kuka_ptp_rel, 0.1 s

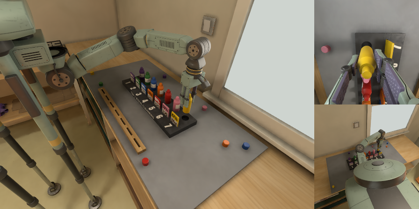R joints 1 109 91 73 71 95 14, 687 -381 152, 0 1 -100, -100 0 0, 33. Torso joints 619. Base. Camera 242 -784 606, 43 64 -64, 84 -54 2

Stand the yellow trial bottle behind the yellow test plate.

PTP_REL {A1 -0.13, A2 -0.67, A3 0.44, A4 0.65, A5 0.53, A6 -0.77, A7 -0.33}
GRIP(28.1)
